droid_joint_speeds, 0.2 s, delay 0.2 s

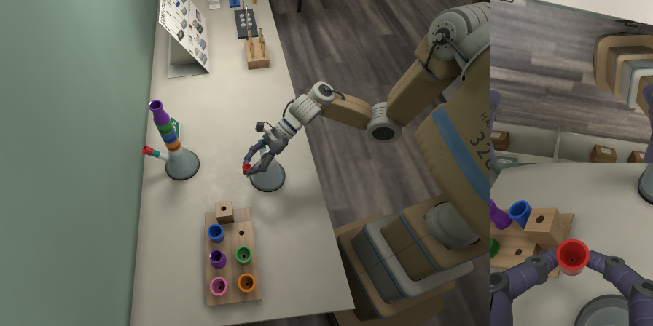R joints 5 1 38 106 -65 -49 134, 468 -353 139, 79 17 -60, -4 -95 -32, 20, tips 0 -18 145, 0 19 146. L joints 154 4 120 75 84 69 -65, 336 465 527, 0 0 -100, 0 -100 0, 126, tips 0 75 146, 0 -74 147. Torso joints 584. Base. Camera 594 71 888, -14 -51 -85, -94 34 -5

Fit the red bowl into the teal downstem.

[-0.52, 0.93, 0.09, -0.49, 0.08, 1.36, 0.45, 0.96, 0.000, 0.000, 0.000, 0.000, 0.000, 0.000, 0.00, 0.01, 0.01, -0.01, 0.00, 0.01, 0.01, 0.00, 0.000, 0.000, 0.000, 0.000, 0.000, 0.000, -0.001, 0.000, 0.000, 0.00]
